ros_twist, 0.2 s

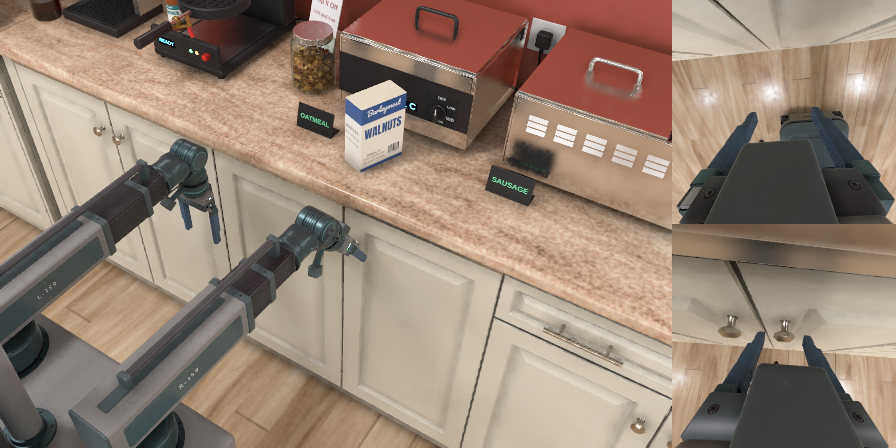R 691 -189 742, 57 0 -82, 0 -100 0, 56. L 587 175 699, 0 0 -100, 0 -100 0, 80. Camera -271 -770 1915, 61 39 -69, 54 -84 0

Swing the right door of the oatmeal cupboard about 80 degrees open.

right_twist: {linear: {x: 0.041, y: -0.006, z: -0.001}, angular: {x: 0.00, y: 0.00, z: 0.00}}
right_gripper: {position: 0.056}
left_twist: {linear: {x: 0.000, y: 0.000, z: 0.000}, angular: {x: 0.00, y: 0.00, z: 0.00}}
left_gripper: {position: 0.080}
